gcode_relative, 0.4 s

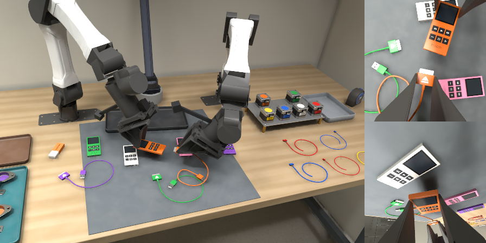R 313 -103 51, 30 46 -84, -83 55 0, 39. L 385 3 64, -17 -47 -87, -90 43 -5, 25. Camera 1041 -236 642, -77 28 -57, 30 95 6

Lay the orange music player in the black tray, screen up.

T1 G91 G1 X1.9 Y-8.0 Z0.5 A0.3 B-0.1 C7.8 S28.7
T2 G91 G1 X-6.2 Y-9.9 Z-3.0 A0.2 B0.8 C0.4 S15.0
